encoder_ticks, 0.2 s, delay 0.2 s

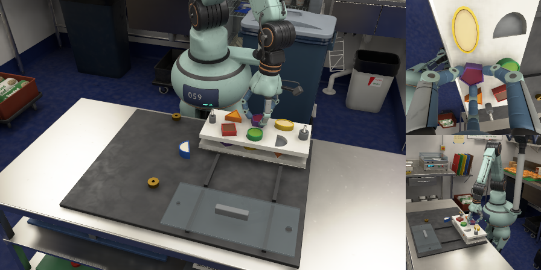R joints -40 22 115 -15 39 88, 352 265 90, 8 -7 -99, 80 -59 11, 40, tips 0 -28 146, 24 13 146, -24 14 146. Torso joints 314. Base. Camera 1255 361 711, -76 -23 -61, -29 96 0
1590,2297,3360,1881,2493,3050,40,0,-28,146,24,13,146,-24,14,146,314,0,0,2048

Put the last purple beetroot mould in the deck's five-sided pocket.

1590,2301,3360,1880,2490,3057,25,0,-19,143,16,6,143,-16,8,143,314,0,0,2048
